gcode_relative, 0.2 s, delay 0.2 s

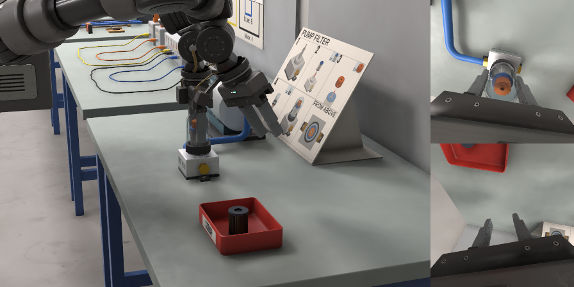R 549 -347 172, 49 -9 -87, -32 91 -28, 44. L 454 -99 97, 0 0 -100, 6 -100 0, 57. Base. Camera 138 -1658 596, 21 93 -31, 97 -23 -1

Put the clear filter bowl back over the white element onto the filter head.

T2 G91 G1 X-0.1 Y0.4 Z-0.2 A0.0 B0.3 C-0.2 S72.2
